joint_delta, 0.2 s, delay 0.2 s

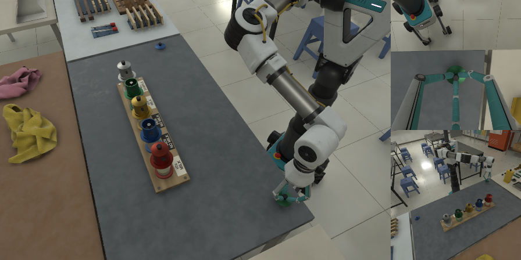R joints 91 2 -111 88 90 -69 50, 539 139 44, 0 0 -100, 81 59 0, 12, tips 0 -12 198, 11 6 199, -10 6 199. Torso joints 404. Base. Camera 998 184 860, -44 -44 -78, -69 73 -2

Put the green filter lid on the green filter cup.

R565648509629522480467488t500504499i493496497m507496498 B500500500
